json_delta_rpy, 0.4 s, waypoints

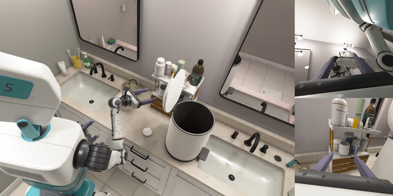R 593 -359 230, 68 -68 -27, -71 -71 0, 87. L 295 -90 187, 11 -61 79, -76 -56 -33, 82. Camera -239 -463 1104, 67 10 -73, 19 -98 4

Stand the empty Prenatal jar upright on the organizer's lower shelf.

{"right": {"position": {"x": -7.2, "y": 7.4, "z": 1.7}, "rotation": {"roll": -0.1, "pitch": 0.1, "yaw": -0.2}}, "left": {"position": {"x": 0.0, "y": 0.1, "z": 0.0}}}
